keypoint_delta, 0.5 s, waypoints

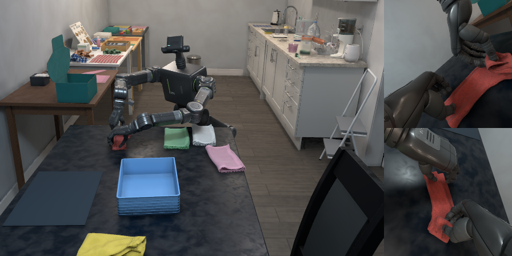R -377 832 2014, 29 90 31, -61 43 -67, 2, tips 16 41 123, 21 58 125, 4 57 125, -13 53 122, -28 54 110. L -386 847 1873, -33 94 6, 93 34 -14, 29, tips 15 -25 124, 21 -69 125, 4 -69 125, -12 -69 122, -28 -71 109. Base. Camera 1632, 1 37 93, 100 -2 0

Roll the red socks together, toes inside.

R499495498500502502479511480t498487501i500507500m500508500r500511500l501512500 L500501500504501499496498501t500501500i500500500l500500500 B500499500
